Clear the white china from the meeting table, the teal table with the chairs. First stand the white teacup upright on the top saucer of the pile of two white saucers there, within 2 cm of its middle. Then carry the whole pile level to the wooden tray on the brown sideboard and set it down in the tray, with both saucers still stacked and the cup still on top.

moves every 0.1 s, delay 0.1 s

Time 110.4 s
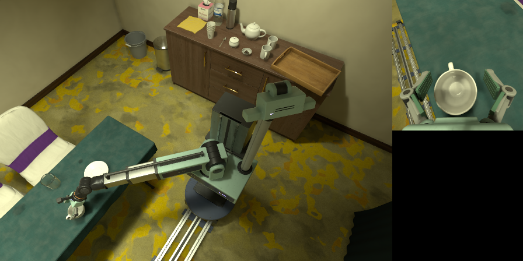C557 R320835335440570461446500584096e379794362

R515506505
R516516505
R512527504
R506530502500500499500
R503527501
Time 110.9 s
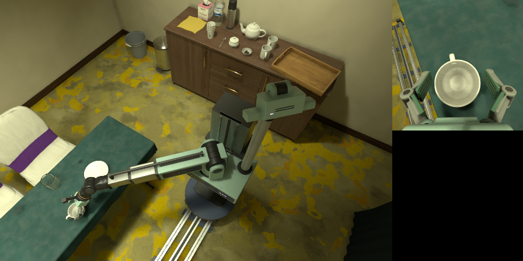C557 R325841336440570461446500584096e383799364

R501517501
hold
hold
hold
hold
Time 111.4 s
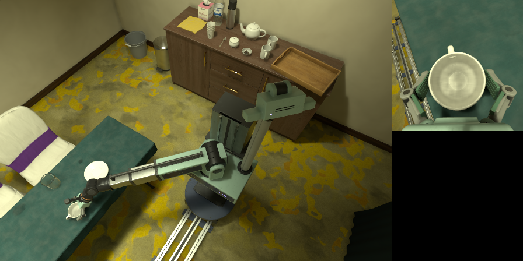C557 R325846336440570461446500584096e383803364

R500500500501500500460
R500500499501500500460
R500500499500500500460
R500500500500500500460
R500499500500500500490
R500490500500500500490
